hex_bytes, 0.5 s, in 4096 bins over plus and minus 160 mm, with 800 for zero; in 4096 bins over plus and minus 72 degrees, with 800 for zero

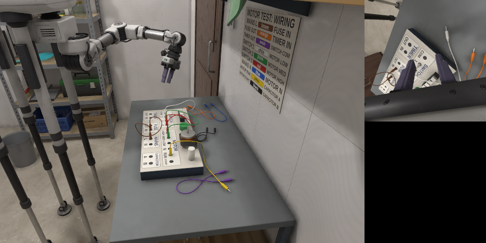R -92 438 1212, -31 92 -22, 52 36 78, 40. Base. Camera 636, -1 50 87, 100 1 0

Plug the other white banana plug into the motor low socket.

703A54BC9785ACE597A3E800800800
